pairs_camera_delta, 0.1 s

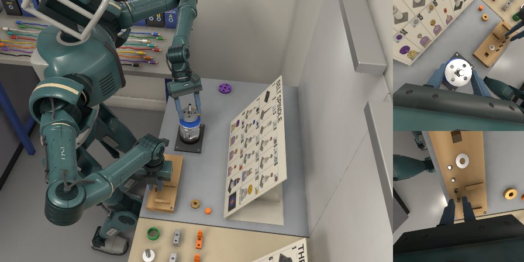R -134 181 1234, -2 65 76, 99 11 -6, 19. L -24 -65 1330, 18 92 35, -93 28 -25, 57. Base. Camera 1103, 1 -65 -76

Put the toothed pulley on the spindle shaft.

R: position x=+0 y=+7 z=+8 rotation rx=+0.0 ry=+0.1 rz=-0.1 | L: position x=-1 y=+0 z=+1 rotation rx=+0.1 ry=-0.1 rz=+0.0 grip=-11 | base forward=+0 left=+0 turn_left=+0.0
